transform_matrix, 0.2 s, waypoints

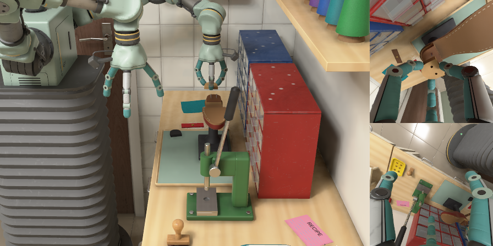R 372 -383 380, 0 0 -100, 0 100 0, 142, tips 0 -82 147, 71 41 147, -71 41 147. L 588 56 244, 0 2 -100, 0 -100 -2, 38, tips 0 27 146, 24 -13 146, -24 -14 146. Base. Camera 544 -1474 868, -3 89 -46, 100 3 -1
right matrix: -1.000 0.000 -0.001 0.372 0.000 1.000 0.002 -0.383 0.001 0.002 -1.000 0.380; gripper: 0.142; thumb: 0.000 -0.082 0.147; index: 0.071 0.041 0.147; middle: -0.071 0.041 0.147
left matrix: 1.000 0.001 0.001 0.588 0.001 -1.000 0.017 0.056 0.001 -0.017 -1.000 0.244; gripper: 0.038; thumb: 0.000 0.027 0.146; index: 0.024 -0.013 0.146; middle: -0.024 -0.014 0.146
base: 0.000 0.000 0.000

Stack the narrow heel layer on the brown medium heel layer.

left matrix: 1.000 -0.008 0.005 0.600 -0.008 -1.000 0.025 0.049 0.005 -0.025 -1.000 0.228; gripper: 0.024; thumb: 0.000 0.015 0.141; index: 0.009 -0.004 0.140; middle: -0.009 -0.005 0.140
